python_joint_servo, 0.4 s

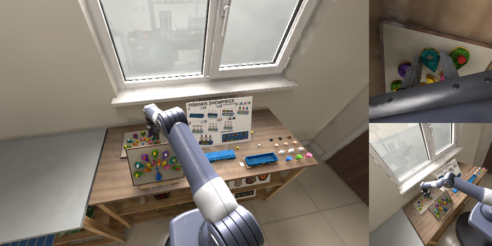R joints -20 78 36 0 66 80, 670 219 34, 0 0 -100, -87 -50 0, 35. Torso joints 497. Base. Camera 22 140 785, 69 -12 -71, -17 -98 0
arm.servo_j([-0.343, 1.356, 0.623, 0.003, 1.157, 1.392])
arm.gripper.move(0.035)
torso.move(0.497)
base.move(0.000, 0.000, 0.000)

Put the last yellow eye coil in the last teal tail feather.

arm.servo_j([-0.318, 1.233, 0.812, 0.011, 1.097, 1.376])
